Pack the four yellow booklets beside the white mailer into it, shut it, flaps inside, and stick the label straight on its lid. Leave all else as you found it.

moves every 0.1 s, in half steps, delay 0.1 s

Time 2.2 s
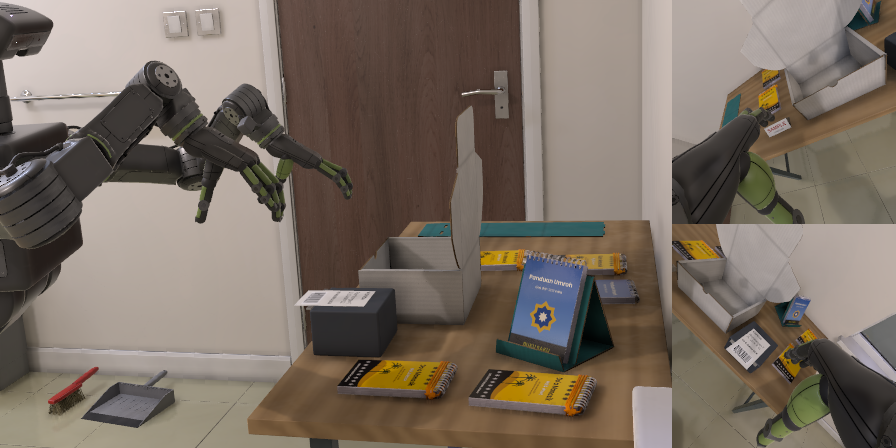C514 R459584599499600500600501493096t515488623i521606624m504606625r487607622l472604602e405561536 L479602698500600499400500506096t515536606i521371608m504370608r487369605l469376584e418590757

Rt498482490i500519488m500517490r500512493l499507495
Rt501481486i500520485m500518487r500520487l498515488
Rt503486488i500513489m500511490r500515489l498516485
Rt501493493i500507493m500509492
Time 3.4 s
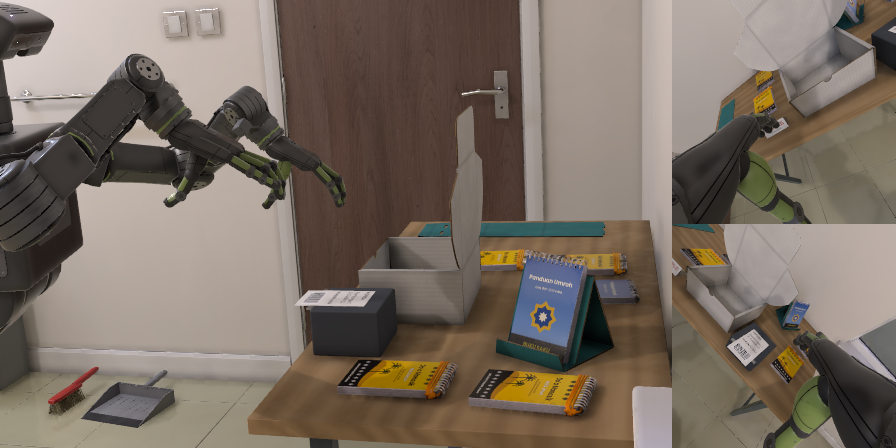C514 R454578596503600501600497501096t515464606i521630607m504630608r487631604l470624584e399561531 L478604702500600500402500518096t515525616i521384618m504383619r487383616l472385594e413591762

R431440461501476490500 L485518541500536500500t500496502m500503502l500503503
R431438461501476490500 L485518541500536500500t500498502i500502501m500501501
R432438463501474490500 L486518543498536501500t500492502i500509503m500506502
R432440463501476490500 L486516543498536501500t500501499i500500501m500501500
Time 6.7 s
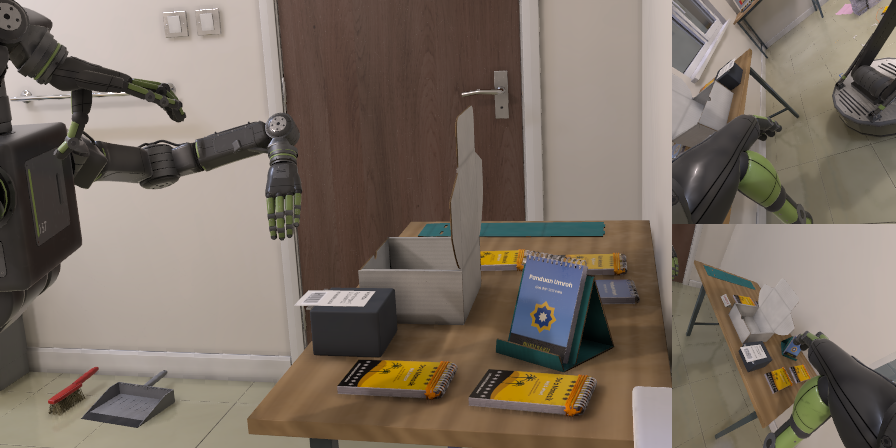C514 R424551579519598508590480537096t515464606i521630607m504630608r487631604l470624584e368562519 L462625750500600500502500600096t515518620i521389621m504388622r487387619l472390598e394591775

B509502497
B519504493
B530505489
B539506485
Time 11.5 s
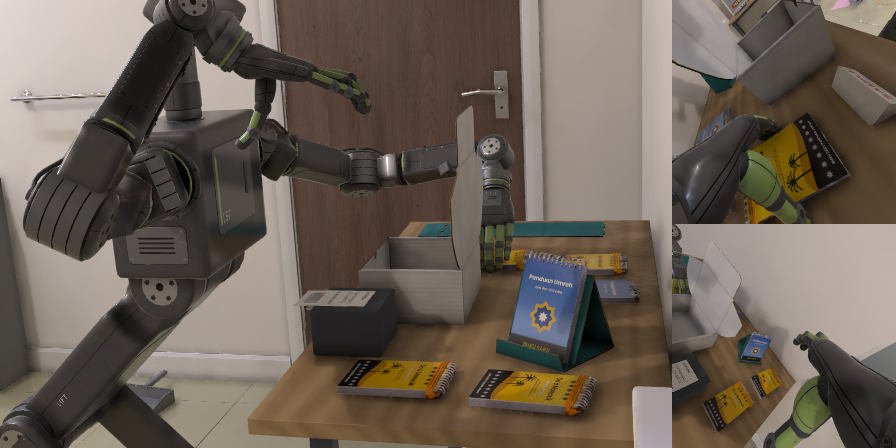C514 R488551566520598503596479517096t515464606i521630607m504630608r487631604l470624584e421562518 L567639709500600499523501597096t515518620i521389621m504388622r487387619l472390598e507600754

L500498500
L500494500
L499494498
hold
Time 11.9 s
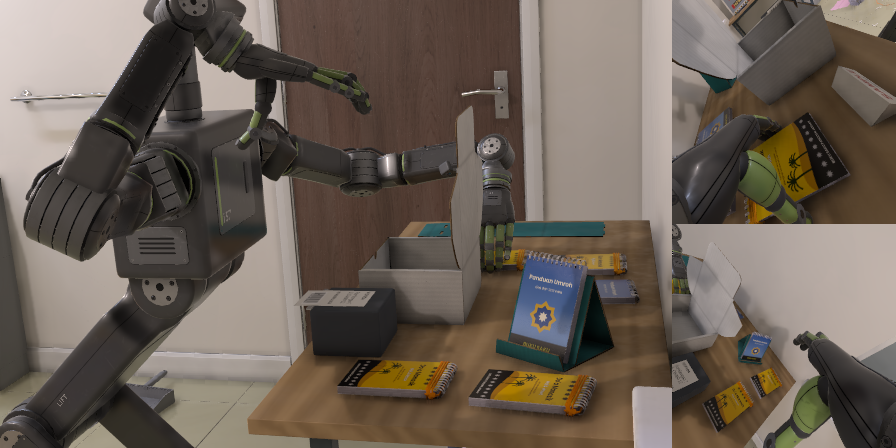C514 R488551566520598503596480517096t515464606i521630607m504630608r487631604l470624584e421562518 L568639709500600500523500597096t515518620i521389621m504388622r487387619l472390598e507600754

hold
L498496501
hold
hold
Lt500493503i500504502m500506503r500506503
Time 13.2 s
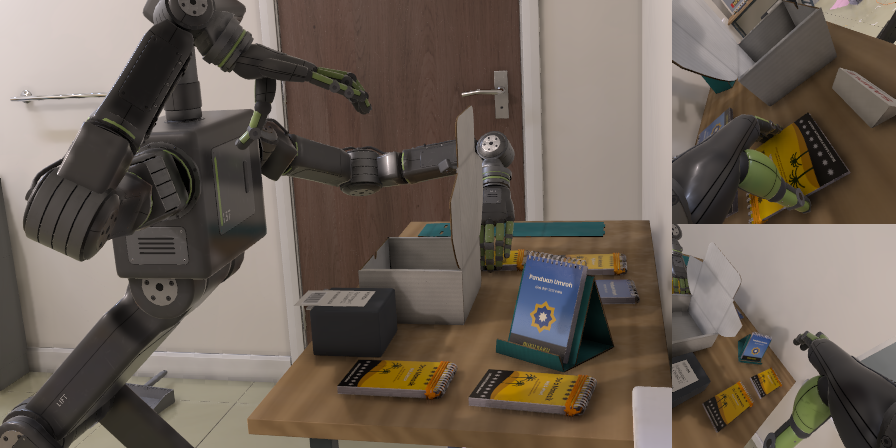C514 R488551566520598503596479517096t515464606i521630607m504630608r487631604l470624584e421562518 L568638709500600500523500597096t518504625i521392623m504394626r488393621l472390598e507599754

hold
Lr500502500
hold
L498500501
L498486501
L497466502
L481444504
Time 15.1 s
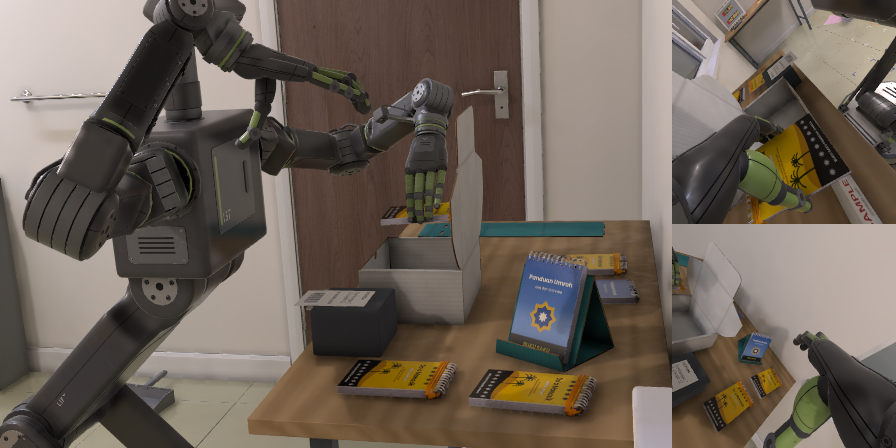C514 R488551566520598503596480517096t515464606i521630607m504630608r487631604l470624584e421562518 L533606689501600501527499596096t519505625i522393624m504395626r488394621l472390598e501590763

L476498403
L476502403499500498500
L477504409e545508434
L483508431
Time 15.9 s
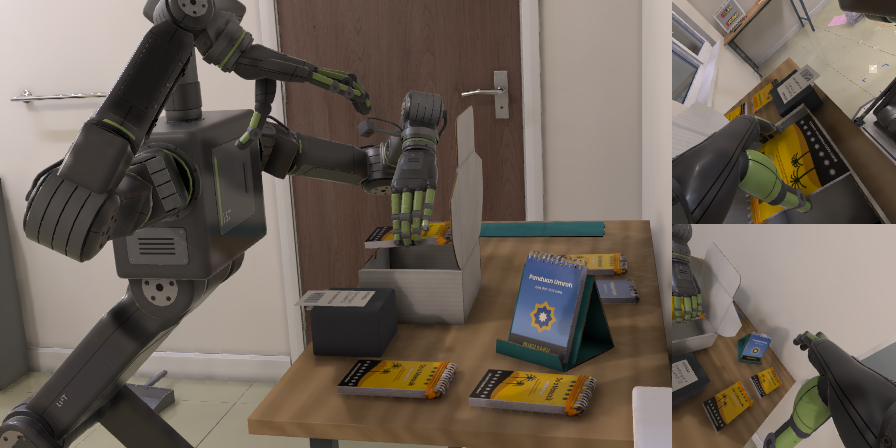C514 R488551565520598504596480517096t515464606i521630607m504630608r487631604l470624584e421562518 L526608656501600501528499596096t519505625i522393624m504395626r488394621l472390598e518597741

hold
hold
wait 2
L500498504
hold
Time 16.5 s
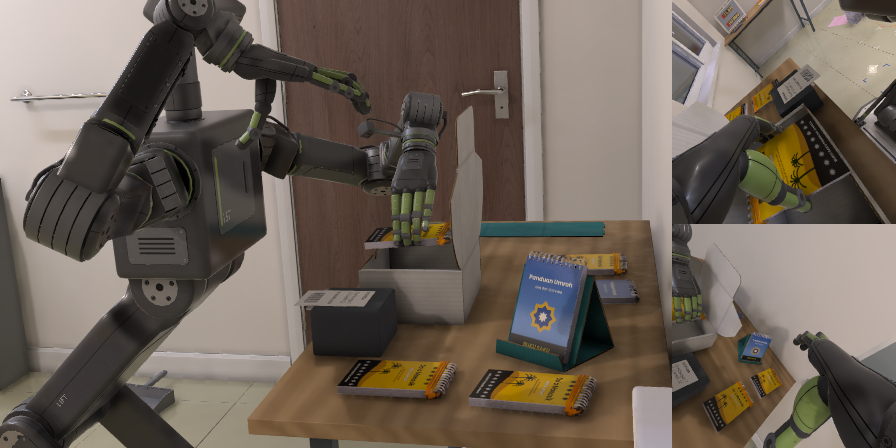C514 R488551566520598504596479517096t515464606i521630607m504630608r487631604l470624584e421562518 L526608656501600500528500596096t519505625i522393624m504395626r488394621l472390598e518597741

hold
hold
L504502500501502502500
L512512497499504503500
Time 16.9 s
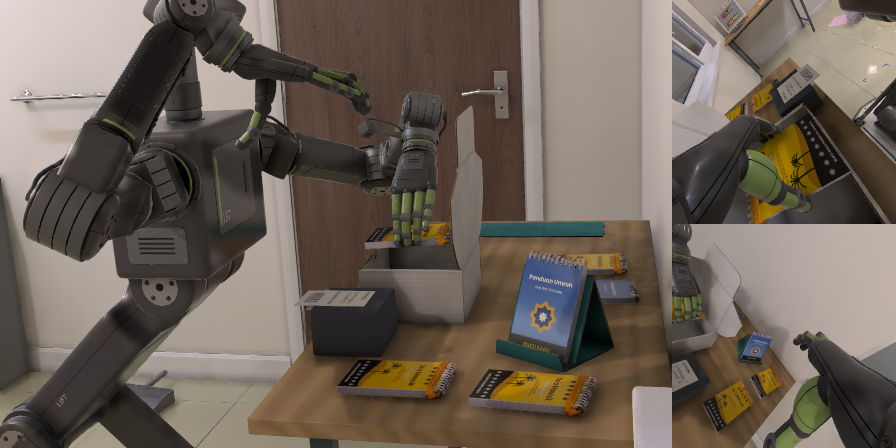C514 R488551566520598504596480517096t515464606i521630607m504630608r487631604l470624584e421562518 L526608656501600500528500596096t519505625i522393624m504395626r488394621l472390598e518597741

L514532496499504503500
L512550497501504502500
L506562499
L501568502
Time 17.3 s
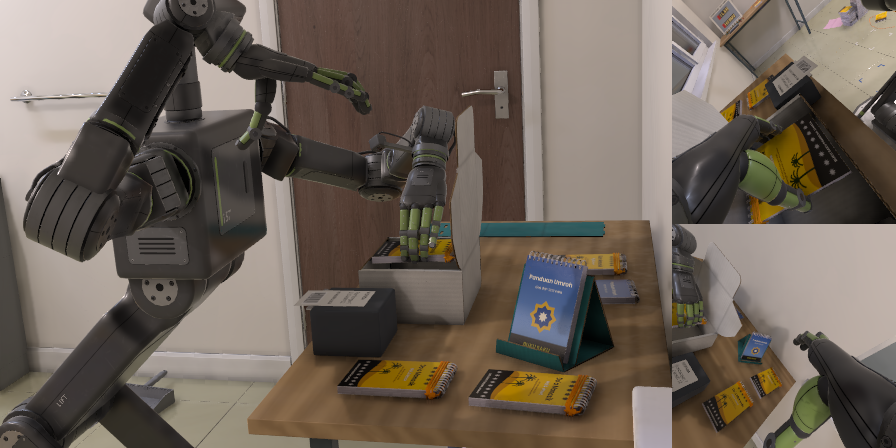C514 R488551566520598504596480517096t515464606i521630607m504630608r487631604l470624584e421562518 L529617655499600501531500595096t519505625i522393624m504395626r488394621l472390598e517600740

L499572503
L501568502
L503552501
L504536500
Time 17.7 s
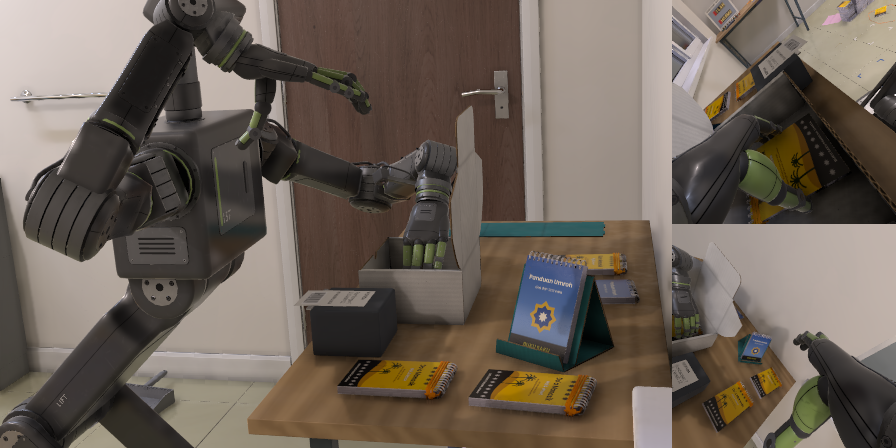C514 R488551566520598504596479517096t515464606i521630607m504630608r487631604l470624584e421562518 L529632655499600501531500595096t519505625i522393624m504395626r488394621l472390598e513606742

L504522500
L503512501
L500504500
Li500513504m500500499r500499501
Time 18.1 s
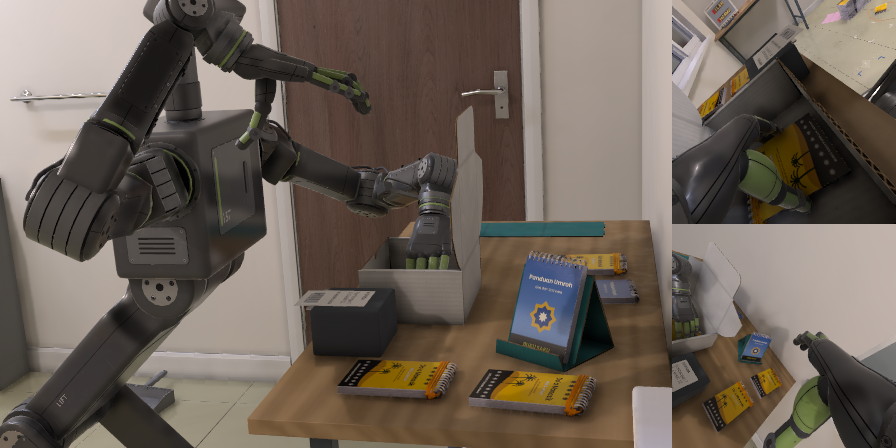C514 R488551566520598503596479517096t515464606i521630607m504630608r487631604l470624584e421562518 L530637655499600500531500595096t519505625i522393624m504395626r488394621l472390598e511609742

Lr500500501
Lr500499501
Lt500482502i500510503
Lt500494501i500503501m500501500
Lt500501500i500499500m500499500r500499499l500499499
Lt500503499i500497498m500497498r500497498l500497497
L498496501t500504499i500494497m500495497r500495496l500495496
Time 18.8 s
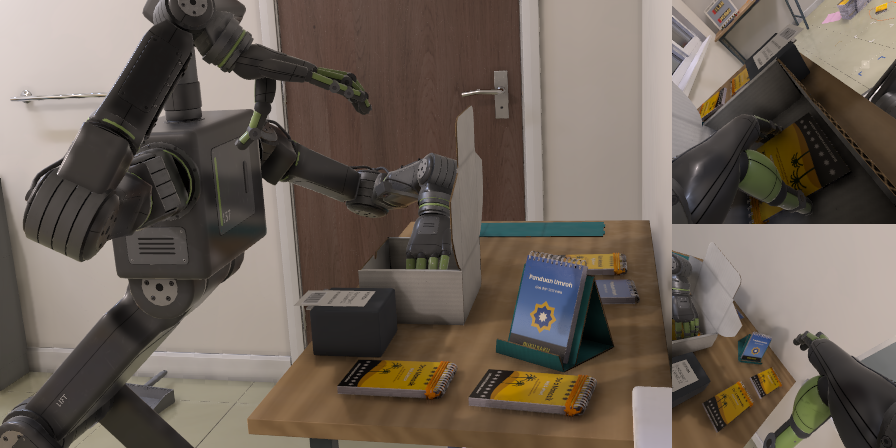C514 R488551566520598504596479517096t515464606i521630607m504630608r487631604l470624584e421562518 L530637655499600500530500595096t519507625i522392623m504393625r488392622l472390598e511609742

L499476503t498510495i500493495m500496498r500496497
L499448503t497510495i499492494l500501501
L498420501t497507496i499499498l500505504
L501402502t500503499i500501501
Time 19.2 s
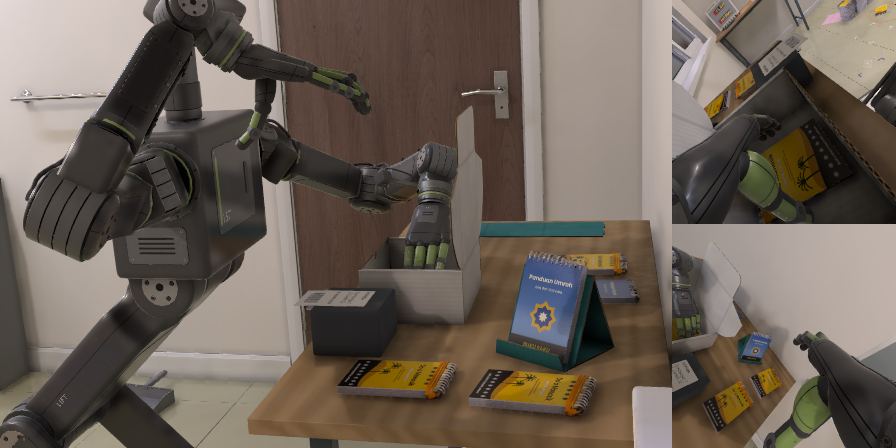C514 R488551566520598503596480517096t515464606i521630607m504630608r487631604l470624584e421562518 L530627655499600501531500595096t517517620i521386619m504388622r487388618l472388596e514605741

L502396511i500503502
L505402525t499500500
L511434558498498501500
L517466592498496501500
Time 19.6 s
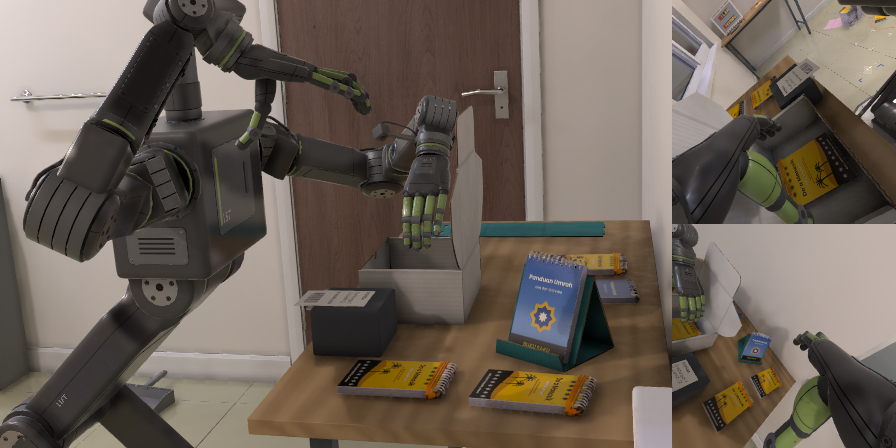C514 R488551565520598504596479517096t515464606i521630607m504630608r487631604l470624584e421562518 L532608661499600500530500595096t516518620i521389621m504388622r487388618l472390598e517596743

L519492607498494501500t499500500
L521500608498494501500
L526498608497492502500
L526494605496490500500
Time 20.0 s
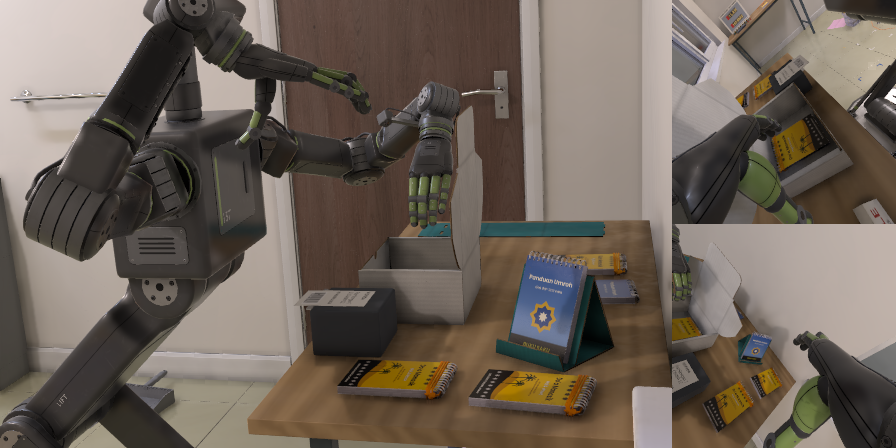C514 R488551566520598504596479517096t515464606i521630607m504630608r487631604l470624584e421562518 L535607682499600498526502596096t516518620i521389621m504388622r487388618l472390598e508594756

L528492604496486500500
L533490604494482501500e439456554
L541492601491480501500
L547496597490478499500
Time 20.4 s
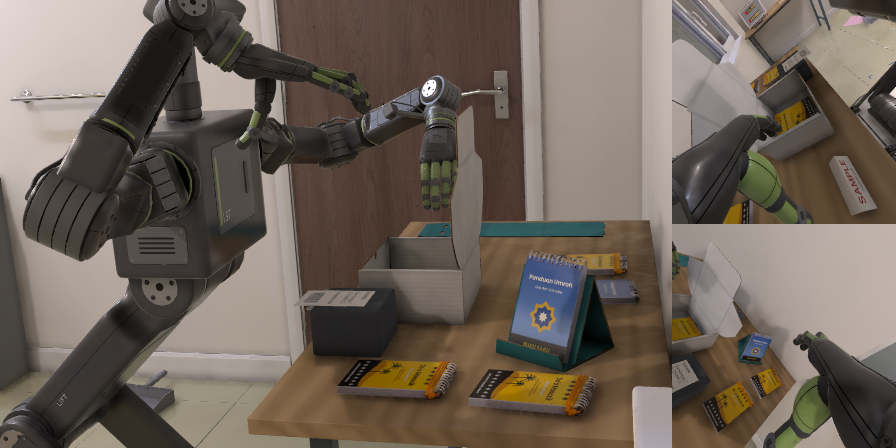C514 R488551566520598504596479517096t515464606i521630607m504630608r487631604l470624584e421562518 L542605705499600493515507599096t515518620i521389621m504388622r487388618l472390598e494586769

L553500594491478501500
L555502586491478501500
L550502570493480500500
L536504551496484500500
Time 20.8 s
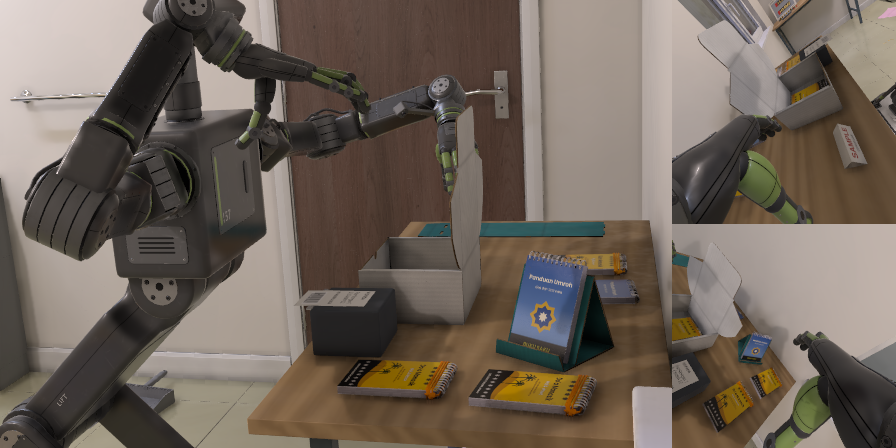C514 R488551566520598503596479517096t515464606i521630607m504630608r487631604l470624584e421562518 L555605726501599484496516599096t515518620i521389621m504388622r487388618l472390598e488581774

L520502526
L507500508500498500500
hold
hold
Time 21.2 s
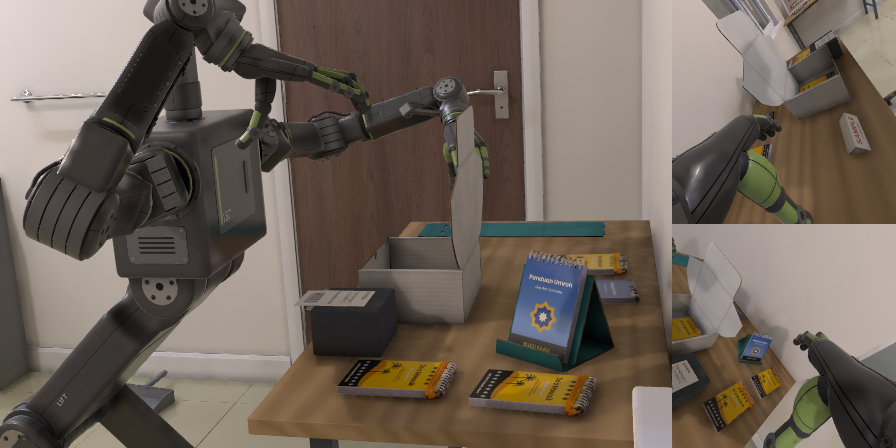C514 R488551566520598503596480517096t515464606i521630607m504630608r487631604l470624584e421562518 L558606730501598483493517598096t515518620i521389621m504388622r487388618l472390598e489582773

hold
hold
L498498497
hold
hold
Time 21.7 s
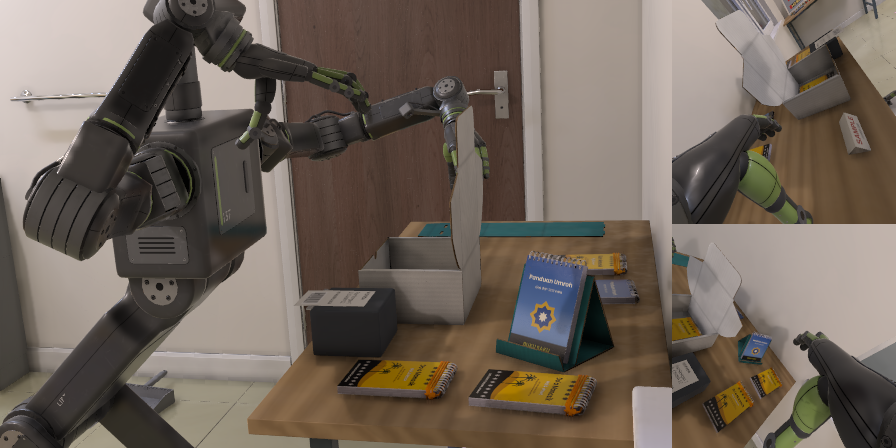C514 R488551566520598503596479517096t515464606i521630607m504630608r487631604l470624584e421562518 L558606729501599483493517598096t515518620i521389621m504388622r487388618l472390598e488582773

hold
L499498498
R499500503503498501500
R500502512508496502500
R498504520514496504500
R496504528519494505500
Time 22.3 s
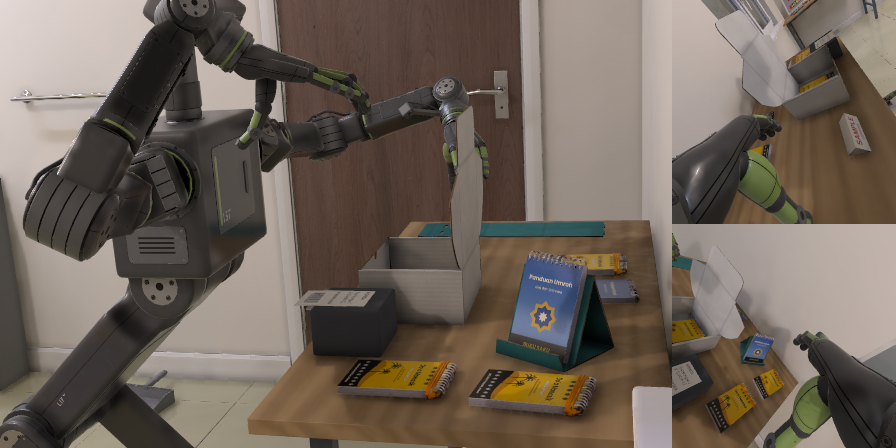C514 R488551567519598506596480518096t515464606i521630607m504630608r487631604l470624584e421562518 L557606729501599483493517598096t515518620i521389621m504388622r487388618l472390598e488582773

R495504535525492506500
R494504545531490510500
R491500552538488513500e491502501
R488494555544488516500
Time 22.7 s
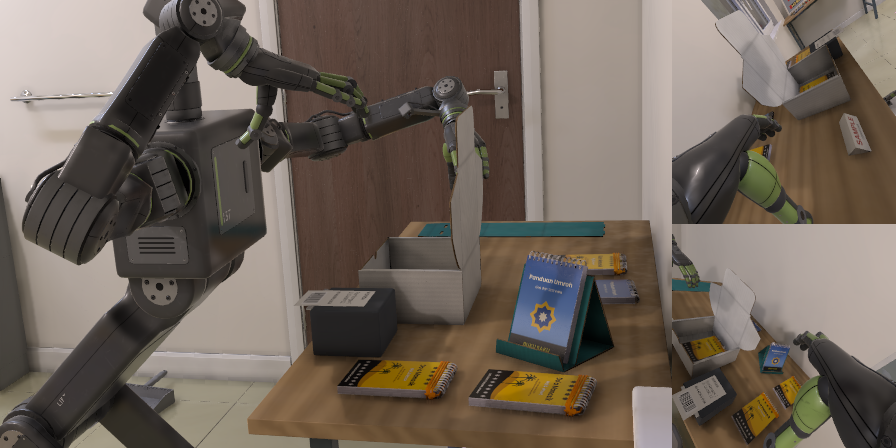C514 R487552576513596525596482520096t515464606i521630607m504630608r487631604l470624584e421563518 L557606729501599483493517598096t515518620i521389621m504388622r487388618l472390598e488582773

R483488558552490518500
R482480561557492522500
R481468559563492526500
R483456554569494531500e482506501
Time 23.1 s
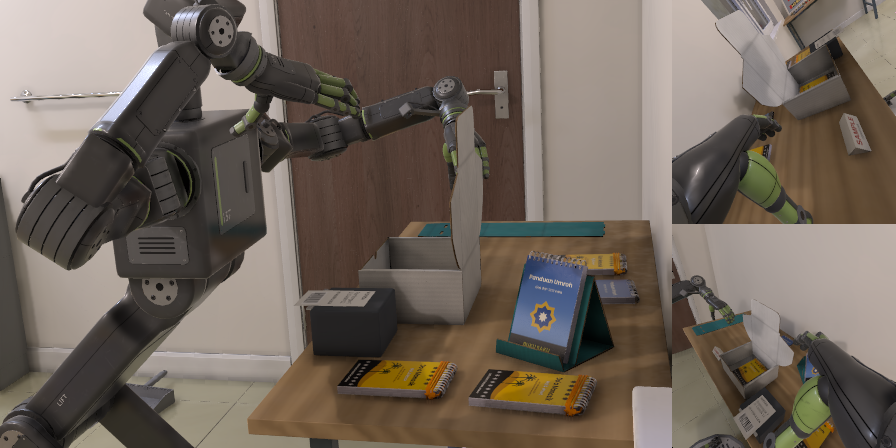C514 R483549591497581559597487522096t515464606i521630607m504630608r487631604l470624584e419564518 L557606729501599483493517598096t515518620i521389621m504388622r487388618l472390598e488582773

R487444545575496537500
R493432532580498542500
R504426514583502547500
R518420494587506554500
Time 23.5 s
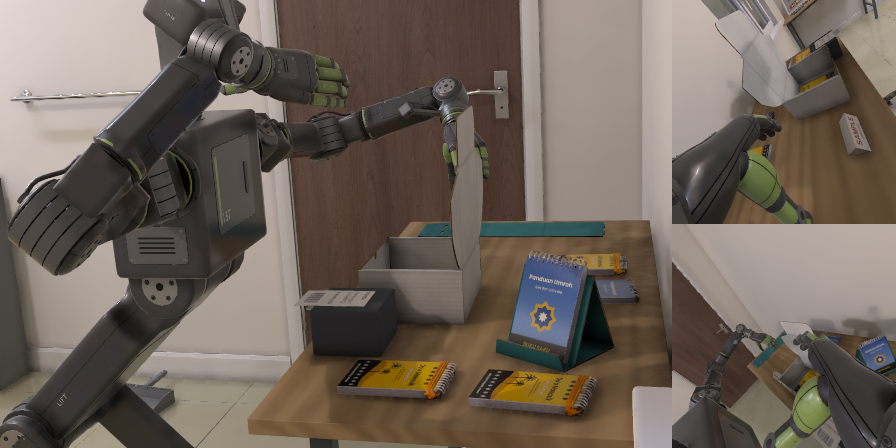C514 R480536602479534592598502522096t515464606i521630607m504630608r487631604l470624584e416566518 L557606729501599483493517598096t515518620i521389621m504388622r487388618l472390598e488582773

R533422474590506559500
R549430453592508562500
R566444431593512568500
R582464411596514574500
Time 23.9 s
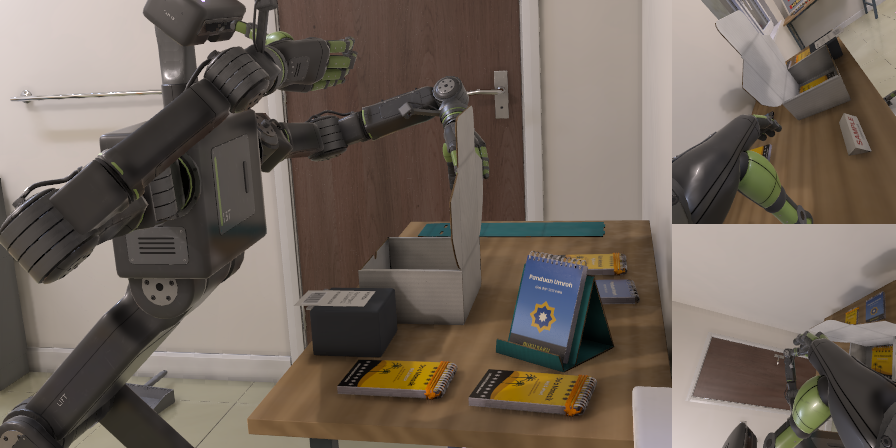C514 R487516597485461591592528527096t515464606i521630607m504630608r487631604l470624584e413568519 L558606729501599483493517598096t515518620i521389621m504388622r487388618l472390598e488582773

R591492394595516576500
R597526384596516581500
R593562381596518581500
R585598383594520582500
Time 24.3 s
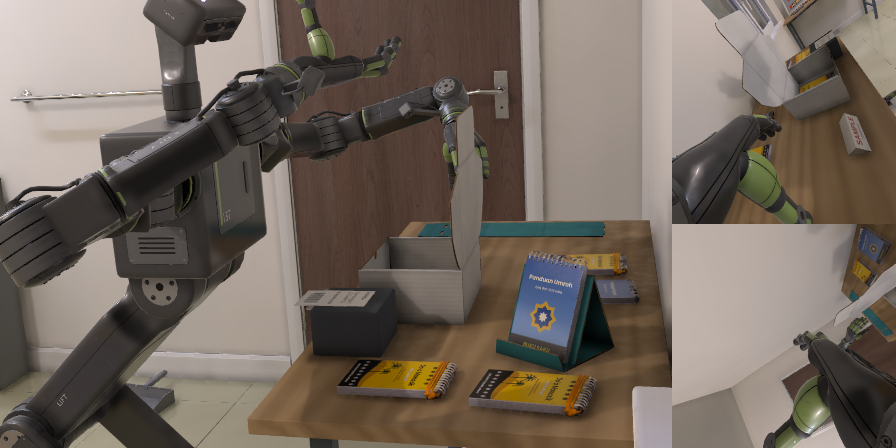C514 R509513573532415541572550547096t515464606i521630607m504630608r487631604l470624584e409570519 L558606729501599483493517598096t515518620i521389621m504388622r487388618l472390598e488582773

R572630393593520585500
R551654405591522584500
R528672421586524584500
R503678438577526585500e485502502
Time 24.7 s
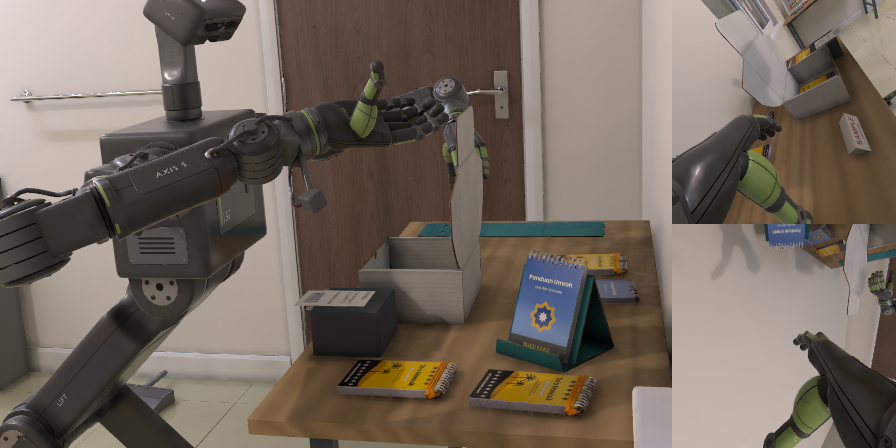C514 R526541547581446479550546574096t515464606i521630607m504630608r487631604l470624584e405570520 L558606729501599483493517598096t515518620i521389621m504388622r487388618l472390598e488582773

R479676459569524583500e485506502 Le499496498
R456668477564524578500e485504502
R440654496560522576500e485500502
R425642511555518574500e488500503
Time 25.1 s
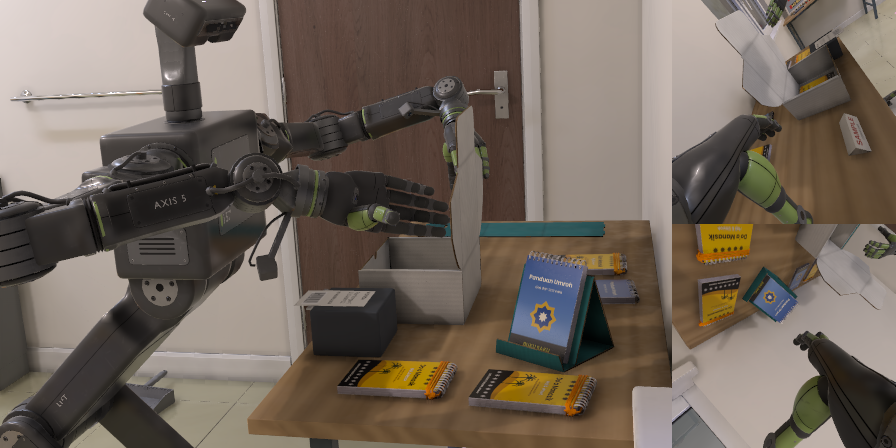C514 R521588536583528452541528587096t515464606i521630607m504630608r487631604l470624584e400570521 L558606729501599483493517598096t515518620i521389621m504388622r487388618l472390598e488581773

R416620523550514570500e488500503
R411598531544510564500e490500503
R412576535540506560500
R415556538536504553500
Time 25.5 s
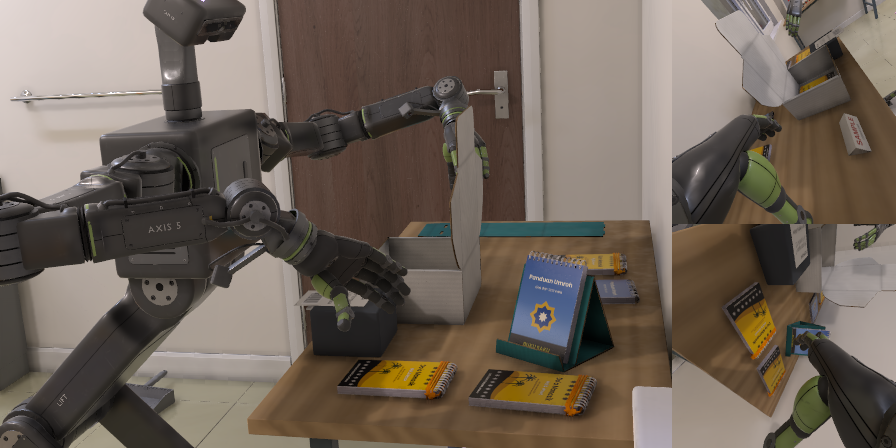C514 R501615542550579465539516591096t515464606i521630607m504630608r487631604l470624584e397570522 L557606729501599483493517598096t515518620i521389621m504388622r487388618l472390598e488581773

R422540536533502548500
R430526534530500543500
R438516532526498536500
R446508527522498529500
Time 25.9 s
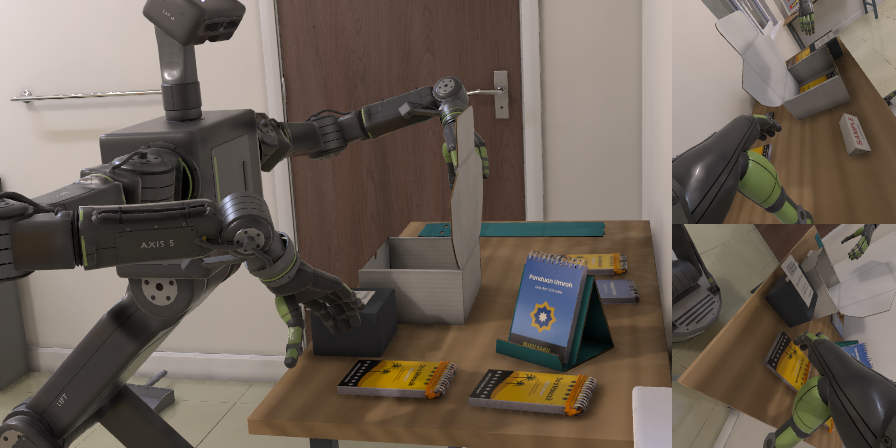C514 R485623550522596483536508593096t515464606i521630607m504630608r487631604l470624584e396569523 L557606729501599483493517598096t515518620i521389621m504388622r487388618l472390598e488581773

R458504522519498524500
R468502516514498520500
R477500511511498515500
R488498507
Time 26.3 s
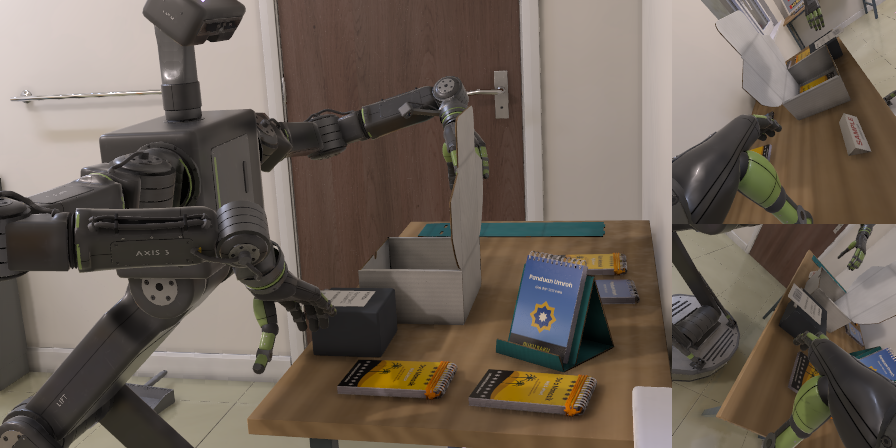C514 R473625556502600498533501594096t515464606i521630607m504630608r487631604l470624584e395569523 L557606729501599483493517598096t515518620i521389621m504388622r487388618l472390598e488581773

R497500502502500503500
hold
hold
hold
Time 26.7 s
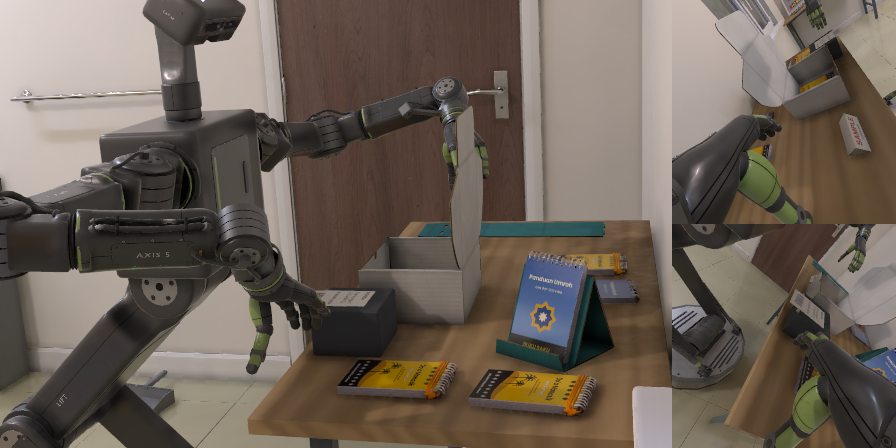C514 R472625557500600500533500594096t515464606i521630607m504630608r487631604l470624584e395569523 L557606729501599483493517598096t515518620i521389621m504388622r487388618l472390598e488581773

R499498498
R502498499t500503504i500495504m500495504r500495504l502495505
R519496505t500511510i500488510m500488510r500488510l502489511
R541494511t500512510i500488510m500488510r500488510l502489511
R564492514t500510507i500488509m500488509r500488509
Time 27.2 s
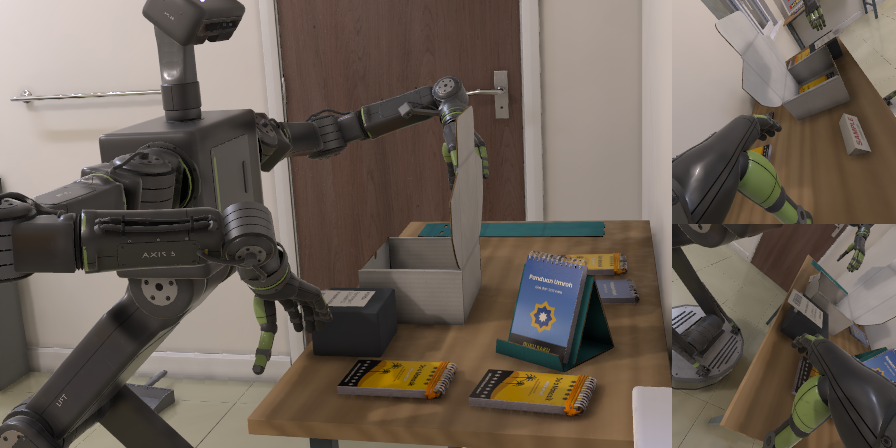C514 R475624558500600500533500594096t515470612i521622614m504623615r487623611l472615595e397569522 L557606729501599483493517598096t515518620i521389621m504388622r487388618l472390598e488581773

R583490519t500507504i500493504m500494504r500495504l500497502
R594488522499500498500i500494503m500494503r500495503
R596488523t500504502r500497502
R594488522t500502502m500498501
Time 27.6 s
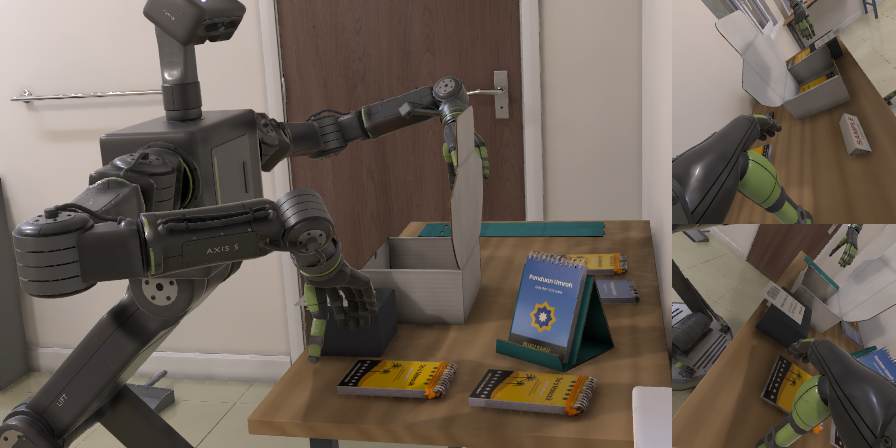C514 R496622563500600500533500594096t515480619i521612621m504613622r487614618l472610598e421575518 L558606729501599483493517598096t515518620i521389621m504388622r487388618l472390598e488581773

R589490522t500506502i500493503m500495502e594508503
R563506517t500498499i500501500m500500501e566504506
R533520509t500501500i500502500m500501500e533506504
R510518501t500499500i500503499
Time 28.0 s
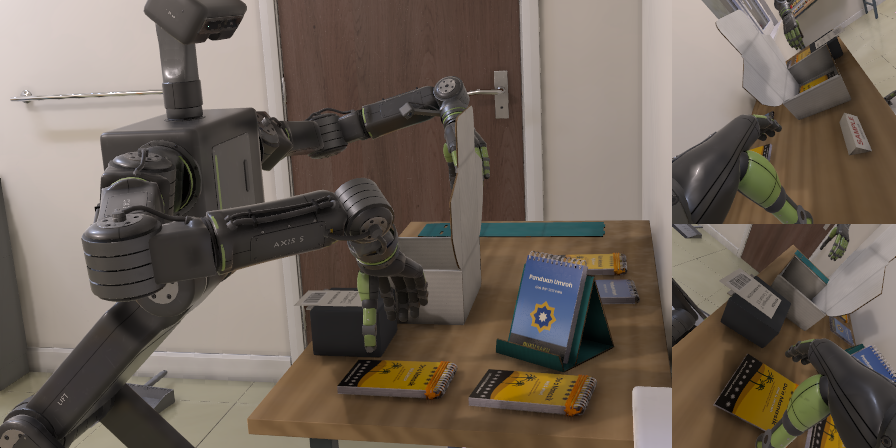C514 R511623567500600500533500594096t515482619i521611622m504611623r487613619l472610598e436577519 L558606729501599483493517598096t515518620i521389621m504388622r487388618l472390598e488581773

hold
R497498499
hold
R497500499
R497508499
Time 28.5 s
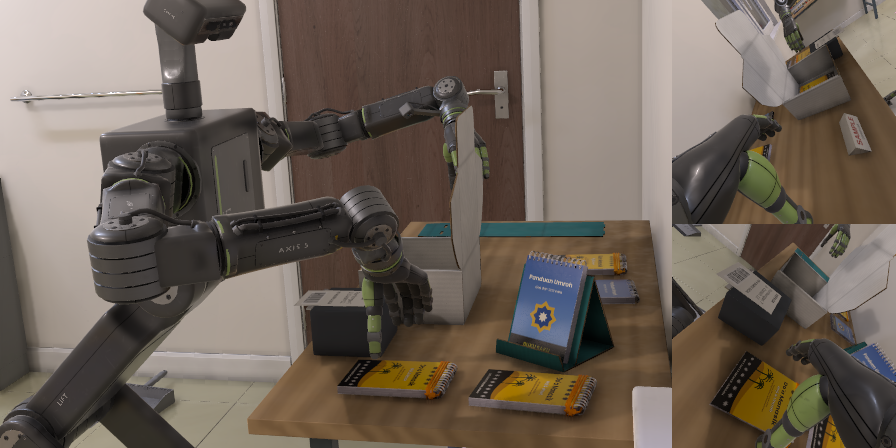C514 R511624566500600500533500594096t515483620i521611621m504612622r488613619l472610598e436577519 L558606729501599483493517598096t515518620i521389621m504388622r487388618l472390598e488581773

R498520501
R500536500
R502548499
R500544500
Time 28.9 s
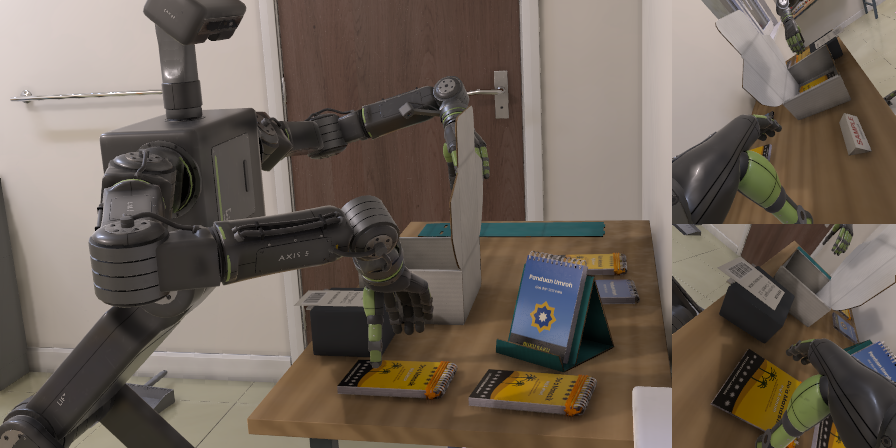C514 R511630567500600500533500594096t515483620i521611621m504612622r488613619l472610598e437579519 L558606729501599483493517598096t515518620i521389621m504388622r487388618l472390598e488581773

R500536500
R499528498
R499522498
R498518501
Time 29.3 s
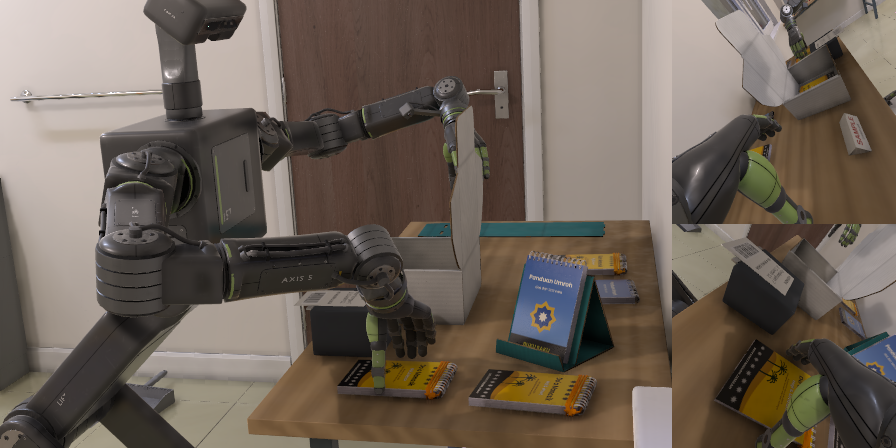C514 R511638567500600500533500594096t515483620i521611621m504612622r488613619l472610598e437581520 L558606729501599483493517598096t515518620i521389621m504388622r487388618l472390598e488581773

R498512501
R499506498
hold
R497504499
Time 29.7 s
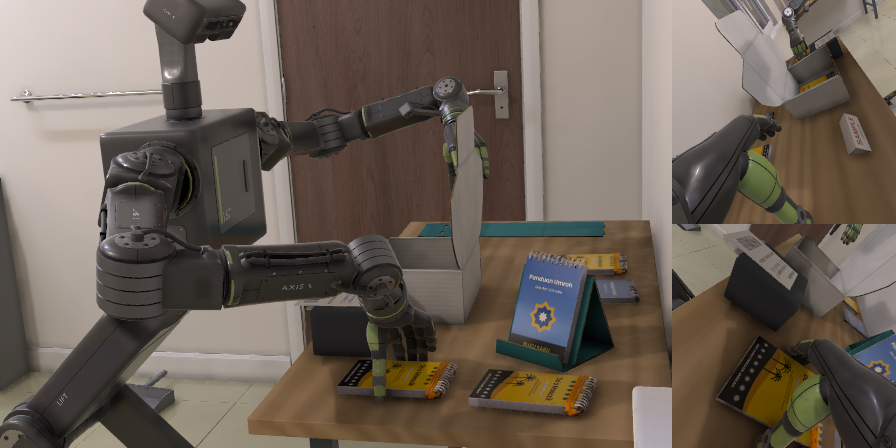C514 R511640567501600500533500594096t515483620i521611621m504612622r488613619l472610598e437582520 L558606729501599483493517598096t515518620i521389621m504388622r487388618l472390598e488581773

hold
R497502499
R497498499
R497494499
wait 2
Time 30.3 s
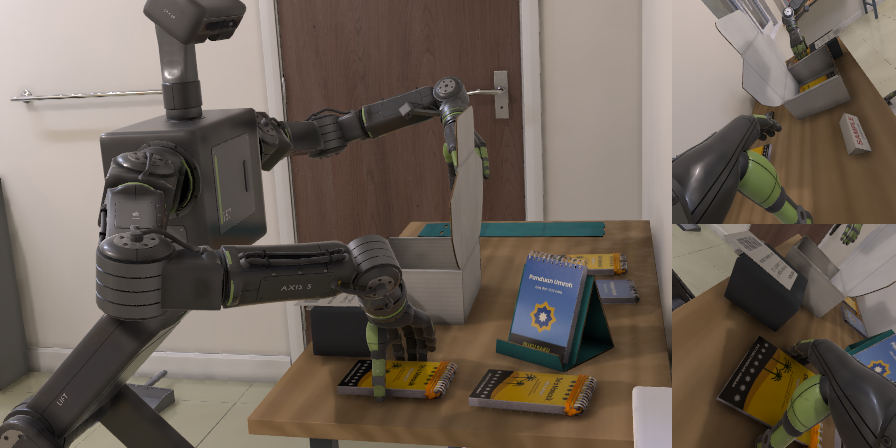C514 R511640567500600500533500594096t515482620i521611621m504612622r488613619l472610598e437582520 L558606729501599483493517598096t515518620i521389621m504388622r487388618l472390598e488581773

hold
Rt501509504i500496502m500493503r500494503
Rt501510503
Rt502515504i500496502m500499502
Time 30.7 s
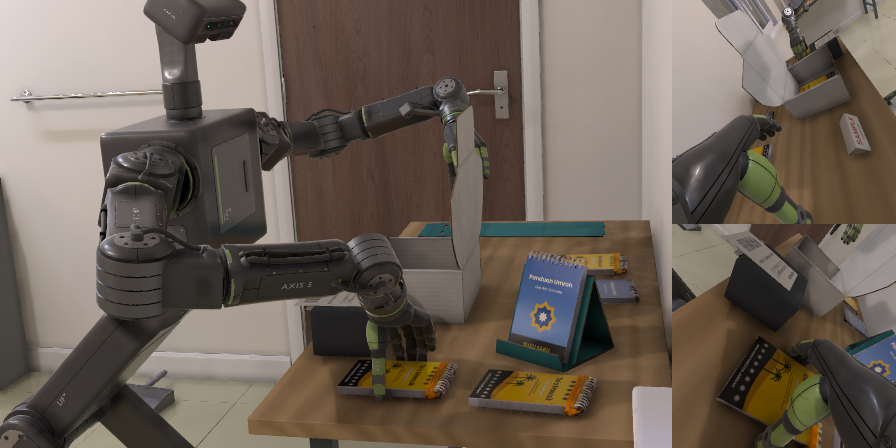C514 R511640567500600500533500594096t515486622i521609622m504610624r488610620l472610598e437582520 L558606729501599483493517598096t515518620i521389621m504388622r487388618l472390598e488581773

Rt503520504i500495502m500495501
R499500498t503521504m500493502
Rt502521503m500489502
Rt502521503i501495502m500489502
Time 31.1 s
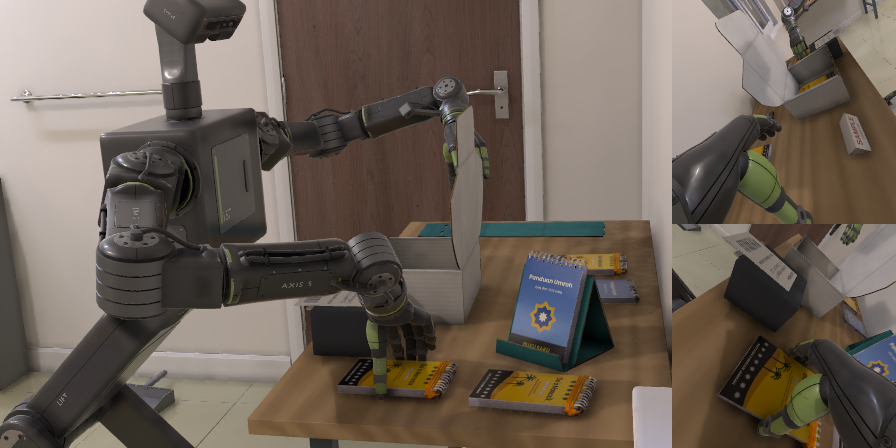C514 R511639567500600500533500594096t517496625i521609623m504608625r488608621l472610598e437582520 L558606729501599483493517598096t515518620i521389621m504388622r487388618l472390598e488581773

Rt502523502i501495502r500498500
Ri501495502r500497500
Rr500496501
Rr500495501
hold
R498500501502500499500
R498484501
R496462500
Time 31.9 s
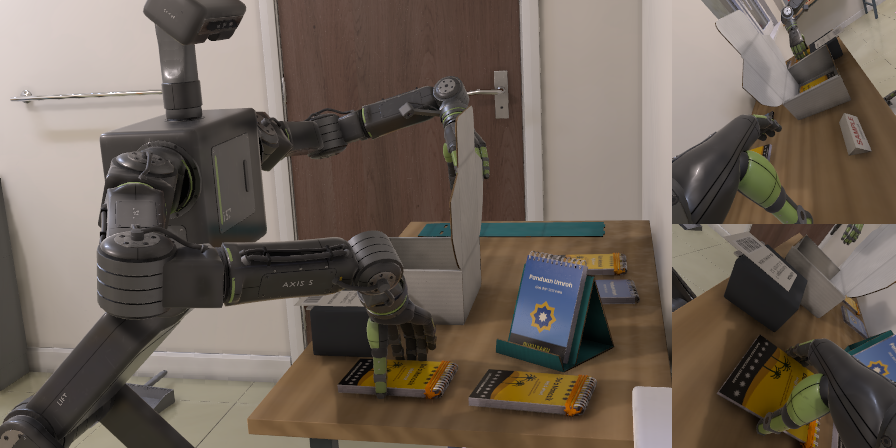C514 R512639566500600499533501595096t519497626i522610623m504608625r487607621l472610598e437582520 L558606729501599483493517598096t515518620i521389621m504388622r487388618l472390598e488581773

R495430503e495472496
R491410508
R486404524499498498500
R483410542
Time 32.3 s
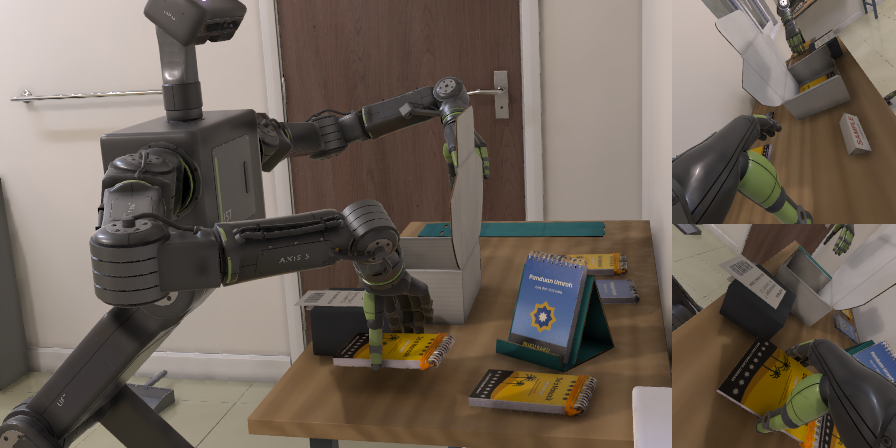C514 R511626567501600500533500594096t521498626i522610623m504608625r487607621l472610598e436577519 L558606729501599483493517598096t515518620i521389621m504388622r487388618l472390598e488581773

R486430568499498498500
R491454588499498498500
R494470601501496497500
R497478601501496497500e559488514
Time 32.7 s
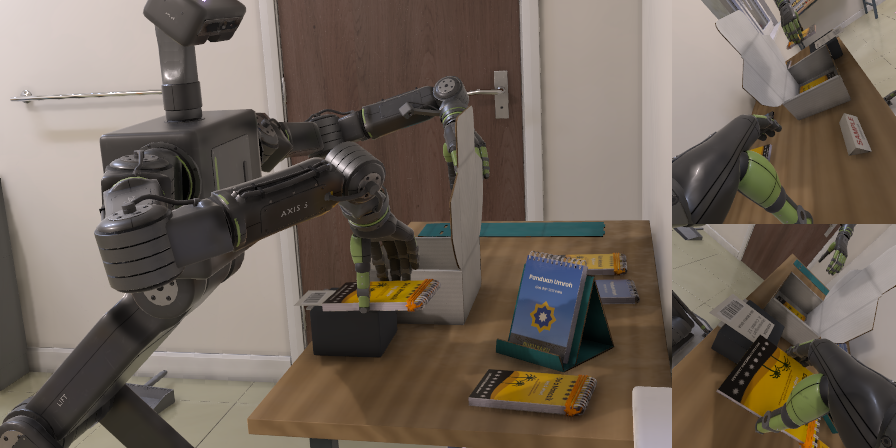C514 R508611582502600499531500595096t521498626i522610623m504608625r487607621l472610598e441574520 L558606729501599483493517598096t515518620i521389621m504388622r487388618l472390598e488581773

R502484603501498497500e571484523
R508488604501498497500e580486530
R512490604499498498500e587486537
R519490600499498498500e591486549
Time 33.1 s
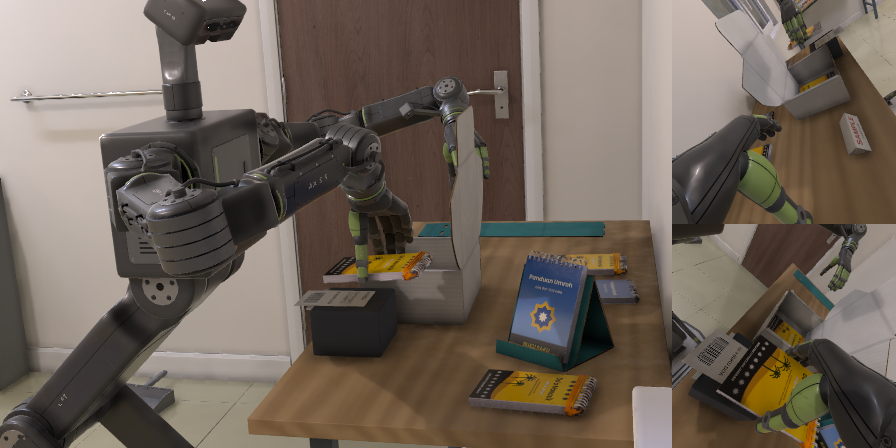C514 R509608605504600499529500596096t521498626i522610623m504608625r487607621l472610598e456571525 L558606729501599483493517598096t515518620i521389621m504388622r487388618l472390598e488581773

R524494602501498497500e588484555
R530496598
R532496595
R535496595
